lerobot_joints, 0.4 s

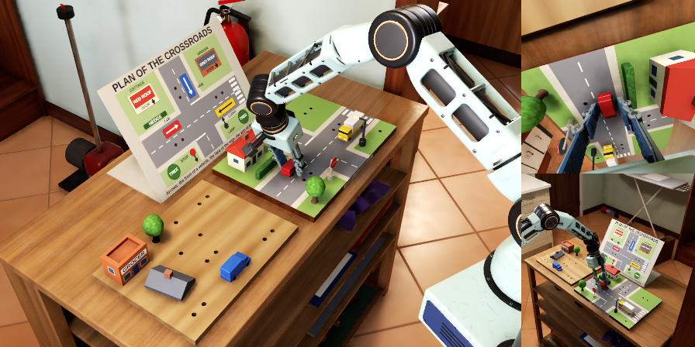R joints -10 57 14 78 -45 52 -68, 639 90 43, 16 -34 -93, 90 43 0, 43. Torso joints 436. Camera -303 675 985, 66 -35 -66, -48 -88 -2
{"j1.pos": -9.7, "j2.pos": 57.1, "j3.pos": 13.7, "j4.pos": 78.0, "j5.pos": -44.7, "j6.pos": 51.5, "j7.pos": -68.0, "grip.pos": 31, "t1.pos": 435.6}

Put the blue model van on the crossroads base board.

{"j1.pos": -9.0, "j2.pos": 53.1, "j3.pos": 14.2, "j4.pos": 82.6, "j5.pos": -44.7, "j6.pos": 48.7, "j7.pos": -67.0, "grip.pos": 31, "t1.pos": 435.6}
